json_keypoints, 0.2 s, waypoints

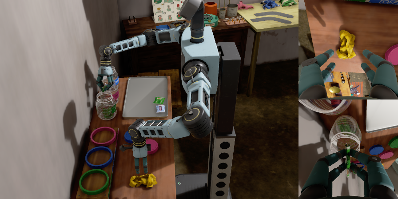R 570 -151 194, 8 42 -90, -97 22 1, 2, tips 19 -9 129, 19 9 129, -19 9 129, -19 -10 129. L 335 383 115, 0 0 -100, 6 -100 0, 66, tips 19 41 131, 19 -41 131, -19 -41 131, -19 41 131. Base. Camera 204 1459 1272, 6 -81 -59, -100 -3 -6
{"right": {"points": [559.9, -201.6, 302.4, 580.7, -153.6, 193.9, 559.5, -148.7, 194.1], "thumb": [18.6, -9.1, 129.2], "index": [18.6, 8.9, 129.0], "middle": [-18.6, 8.7, 129.0], "ring": [-18.6, -9.7, 129.4]}, "left": {"points": [334.5, 382.7, 235.4, 337.2, 340.3, 115.2, 331.8, 426.2, 115.6], "thumb": [18.7, 41.2, 131.2], "index": [18.6, -41.2, 131.3], "middle": [-18.6, -41.1, 131.4], "ring": [-18.6, 41.1, 131.4]}, "base": [0.0, 0.0, 0.000]}

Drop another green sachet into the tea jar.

{"right": {"points": [568.9, -186.7, 274.3, 590.3, -137.2, 166.6, 570.8, -132.7, 166.7], "thumb": [18.6, -5.4, 128.2], "index": [18.6, 2.4, 126.4], "middle": [-18.6, 2.4, 126.5], "ring": [-18.6, -3.6, 126.4]}, "left": {"points": [334.4, 382.8, 235.3, 337.1, 340.0, 115.1, 331.7, 426.7, 115.5], "thumb": [18.7, 41.1, 131.3], "index": [18.6, -41.3, 131.3], "middle": [-18.6, -41.7, 131.5], "ring": [-18.6, 41.2, 131.3]}, "base": [-0.1, -0.1, 0.000]}
